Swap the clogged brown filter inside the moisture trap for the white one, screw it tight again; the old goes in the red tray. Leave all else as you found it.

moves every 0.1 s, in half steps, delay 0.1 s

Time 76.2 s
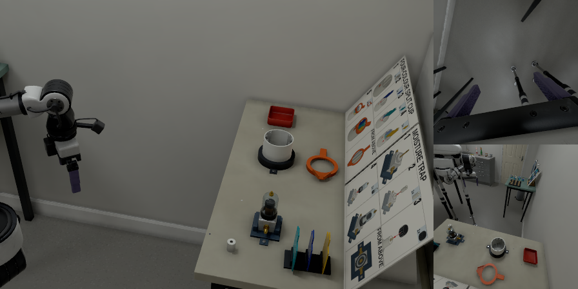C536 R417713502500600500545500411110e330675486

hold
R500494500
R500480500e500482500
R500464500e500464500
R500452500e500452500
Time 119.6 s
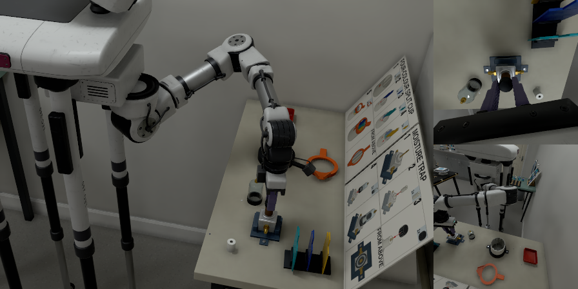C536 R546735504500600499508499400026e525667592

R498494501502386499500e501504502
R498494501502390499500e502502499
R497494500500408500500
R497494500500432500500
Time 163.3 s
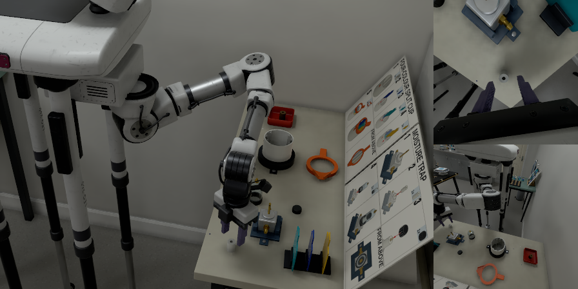C536 R520746483500600500567500426047e537672571

R500546503
R500528500
hold
hold
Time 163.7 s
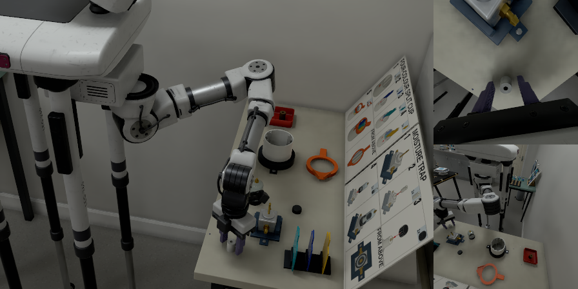C536 R520755484499600500567500426047e538677570

hold
R500500500502500499460
R500500500502500499460
R500500500500500500460
hold
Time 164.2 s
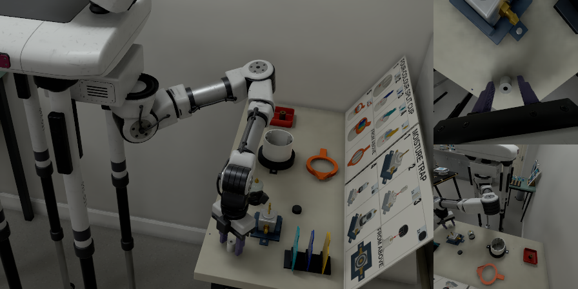C536 R520755484500600501567500426047e539677570

hold
R500500500500500500465
hold
hold
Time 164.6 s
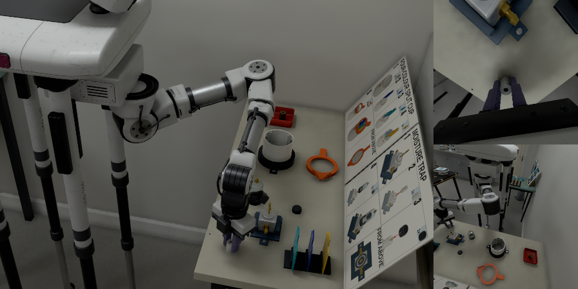C536 R520755484500600500567500426020e539677570

R500490500e498488504
R500470500e494476505
R500442500
R500418500
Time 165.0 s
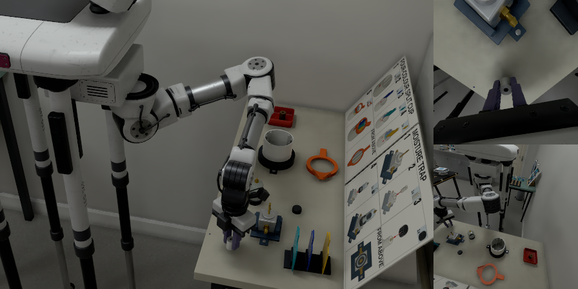C536 R520752484500600500567500426020e538674570

R502404503500500500500
R509400509
R524412520e476464532
R546434536
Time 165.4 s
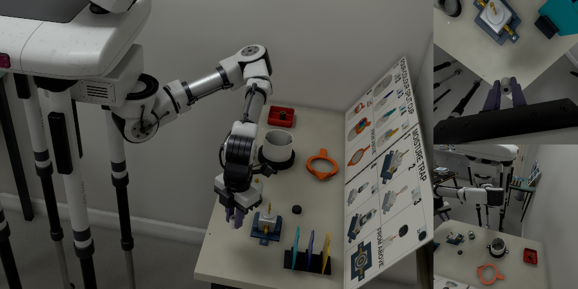C536 R521731485500600500567500426020e535667574

R565460552
R576482561
R579500561
R575510559
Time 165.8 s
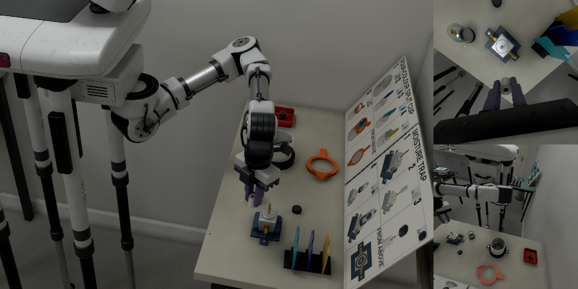C536 R535724496500600500567500426020e529666585

R560520548e485516533
R537530527
R517530513
hold
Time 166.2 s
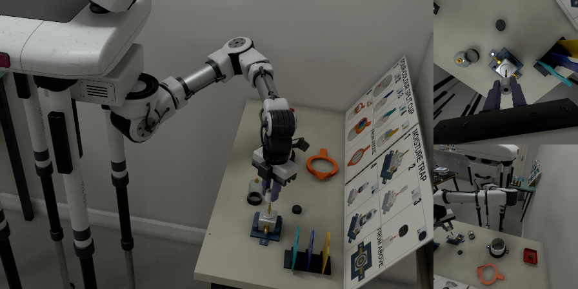C536 R545729504500600500567500426020e526670592

hold
hold
hold
R502502499
R503504500
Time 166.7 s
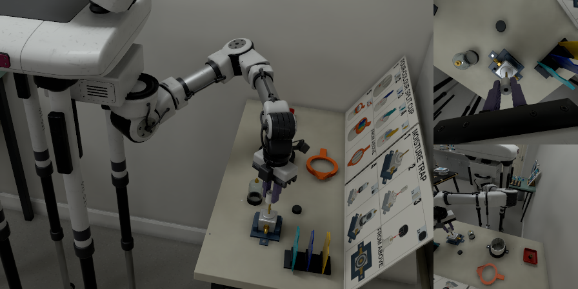C536 R545730504500600500567500426020e526671593

R503508500
R503510500
R503512500
R500512500
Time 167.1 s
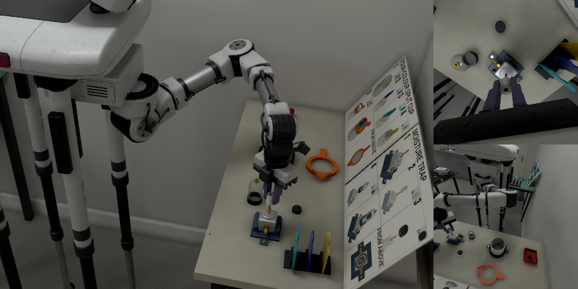C536 R546731504501600500567500426020e527672593

R500512500
R500510500
R500510500
R500512500
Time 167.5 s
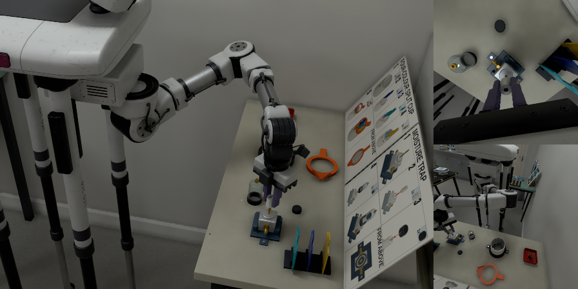C536 R546734504500600500567500426020e527673593

R500512500
R500512500
R500510500
R500510500
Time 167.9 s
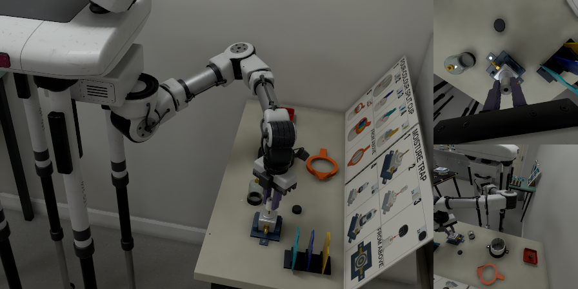C536 R546736504500600500567500426020e527674593

R500512500
R500512500
R500510500
R499510498
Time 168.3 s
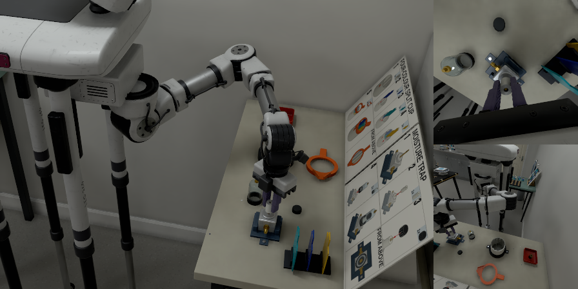C536 R546738504500600500567500426020e528676593

R499512498
R500512500
R501510502e498496501
R500508500
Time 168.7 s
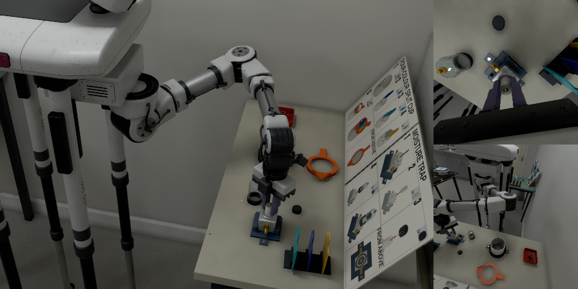C536 R546741504500600500567500426020e528677593

hold
R500500500
hold
hold
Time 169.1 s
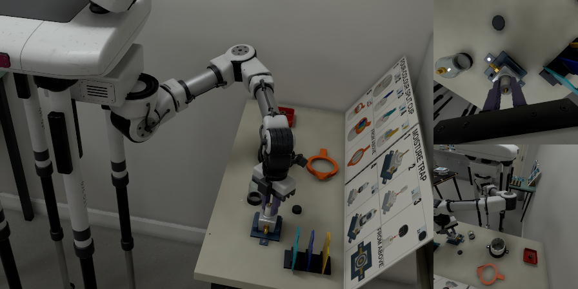C536 R546741504500600500567500426020e528676593

hold
hold
hold
R500500500500500500526
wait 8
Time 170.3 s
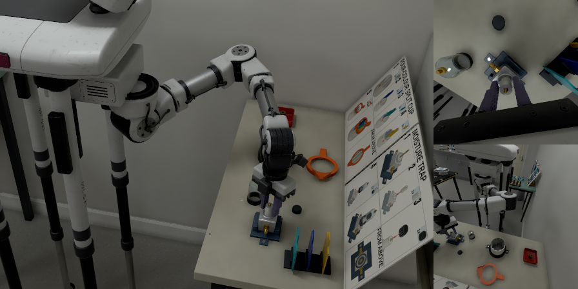C536 R546741504500600500567500426037e528676593

hold
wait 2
R500476500
R502452503
R517436513500496503500
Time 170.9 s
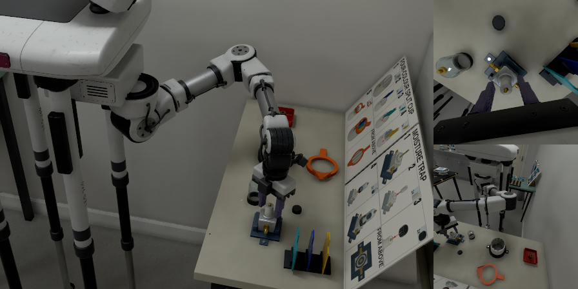C536 R546739504500600500567500426046e528675593

R536440526500492503500
R563460546500488500500
R579488561500486500504e480498527
R584514565500484500500
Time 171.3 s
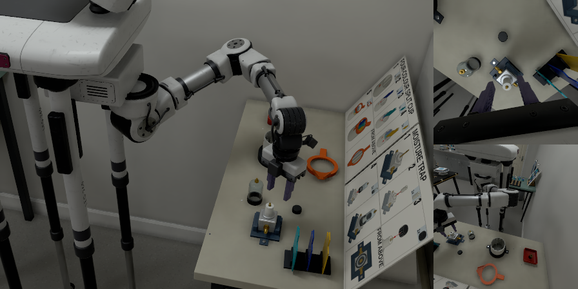C536 R551728508499600500570500428046e525672595

R578536560500482500500
R553566538502482499500
R526588518502484499500e506538505
R506586505502486499500e505532504
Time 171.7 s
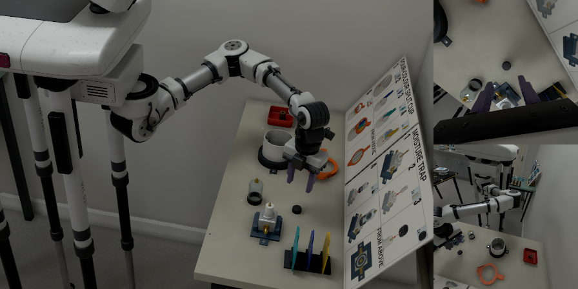C536 R569735521499600500579500439050e523677599

R500566500500490500500
R499536498
R500512500500498500500
R500500500
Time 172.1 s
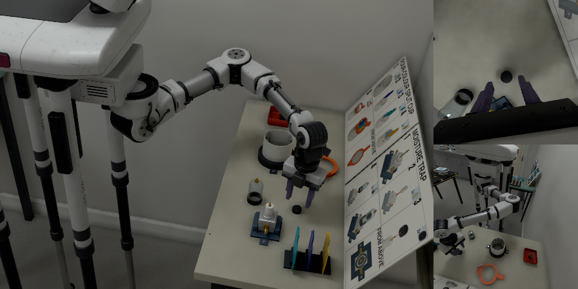C536 R569748521499600500583501444050e524682599

hold
R500502500
R502516499
R500532497
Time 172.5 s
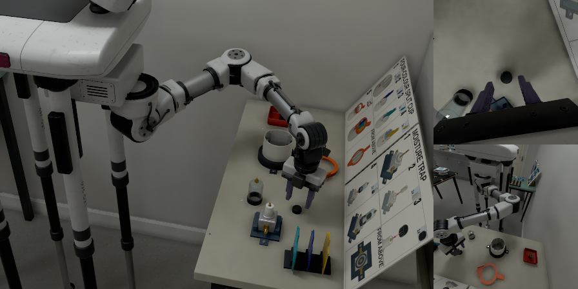C536 R569749522499600500583501445050e524683599

R500540497
R500536500
R500522500
hold
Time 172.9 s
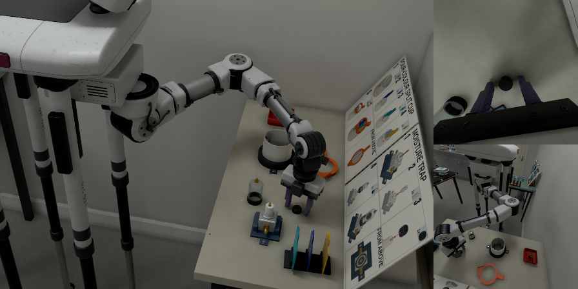C536 R570756521499600500583501445050e525687599

hold
hold
R500500500499500498460
R500500500499500498460
R500500500500500500460
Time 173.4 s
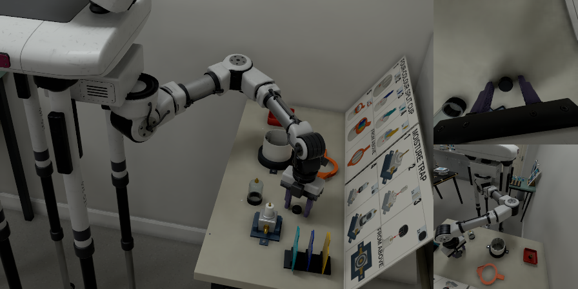C536 R570757521500600500583500445050e525687599

hold
R500500500500500500460
R500500500500500500471
hold
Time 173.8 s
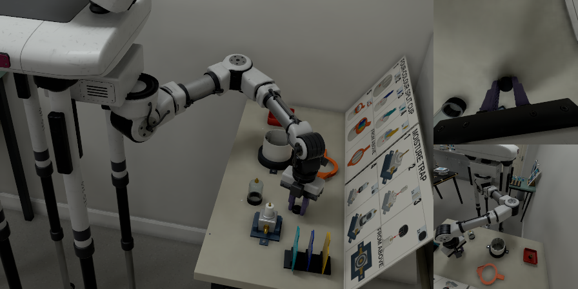C536 R570757521500600500583500445026e525687599

hold
R500488500
R500466500e497476500
R500438500502498499500e494458499
R500410500500496500500e493452497
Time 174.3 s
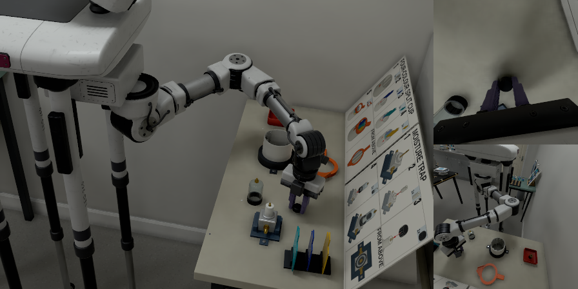C536 R570754521500600500583500445026e525685599

R492398496500490500500e490448497
R481398487500486500500e491446494
R459418471500484500500e495454489
R436450453500484500500e499464486
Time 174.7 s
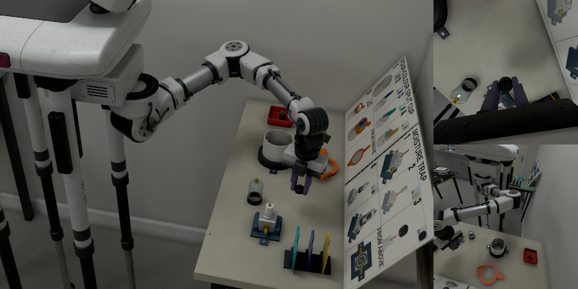C536 R569737520500600500586499449026e523675599

R421480441500484500500e505472479
R415496438500484500500
R427508447498486501500
R450522465498490501500
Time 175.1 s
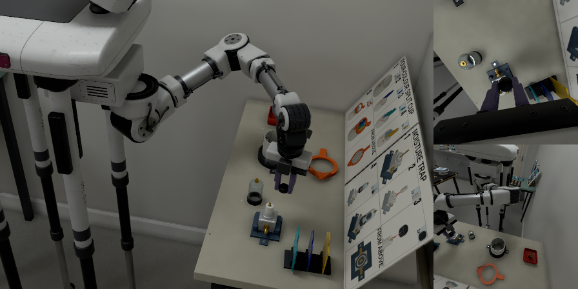C536 R553728509501600500592499461026e524668595

R473524480501494502500
hold
R499502498500498500500
hold
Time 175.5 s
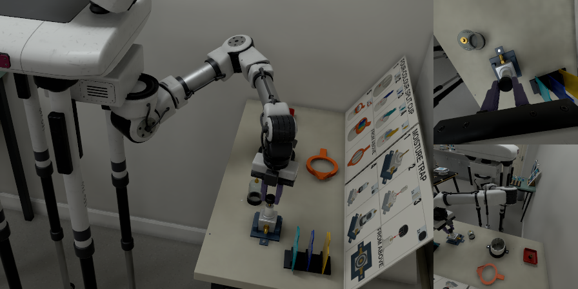C536 R545731504500600501594500465026e526668592

R500500500
hold
R500504500
R502510499
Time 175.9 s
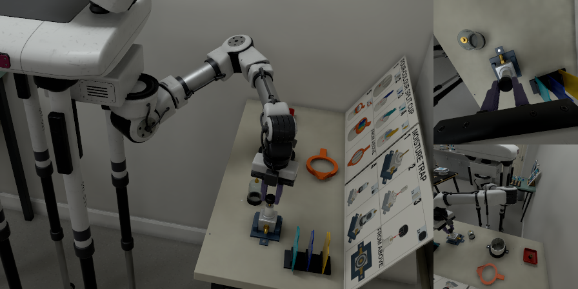C536 R545731504500600500594500466026e526668592

R500516497
R499516498
R500512500
hold
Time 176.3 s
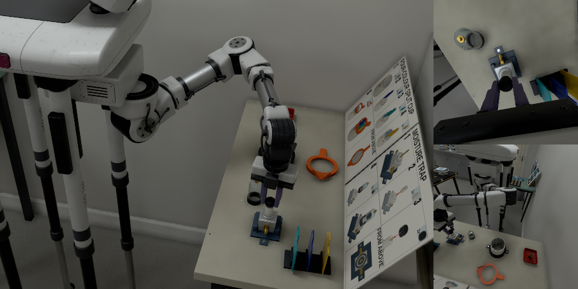C536 R545734503500600500594500466026e526669592

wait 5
R501506502
R502506499
hold
R499506498
R497506500
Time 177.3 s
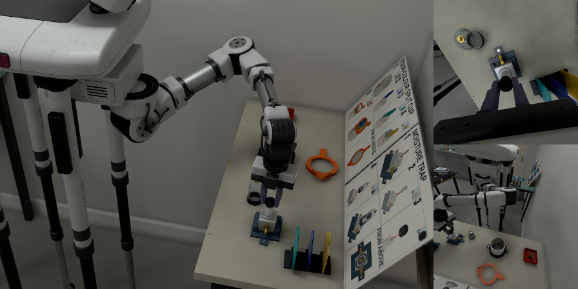C536 R545734503500600500594500466026e526669591

hold
R498506501
R497506502
R498506504
hold
